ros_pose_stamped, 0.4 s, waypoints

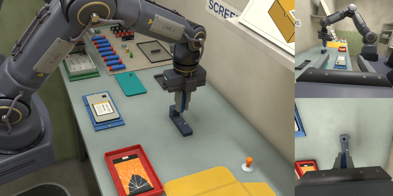R 493 -337 79, 0 0 -100, 98 -22 0, 12. L 371 100 164, -20 -98 0, -98 20 0, 94. Base. Camera -14 -908 640, 46 68 -58, 83 -55 1
right_pose: {position: {x: 0.4929, y: -0.3371, z: 0.0794}, orientation: {x: -0.780, y: -0.625, z: 0.001, w: 0.001}}
right_gripper: {position: 0.0121}
left_pose: {position: {x: 0.3713, y: 0.0998, z: 0.1636}, orientation: {x: 0.446, y: -0.548, z: 0.446, w: 0.549}}
left_gripper: {position: 0.0936}
base: {forward: 0.0000, left: 0.0000, turn_left: 0.000}

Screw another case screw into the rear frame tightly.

right_pose: {position: {x: 0.4928, y: -0.3369, z: 0.0880}, orientation: {x: -0.780, y: -0.626, z: 0.001, w: 0.001}}
right_gripper: {position: 0.0000}
left_pose: {position: {x: 0.3713, y: 0.1000, z: 0.1636}, orientation: {x: 0.446, y: -0.548, z: 0.446, w: 0.549}}
base: {forward: -0.0001, left: -0.0001, turn_left: 0.000}
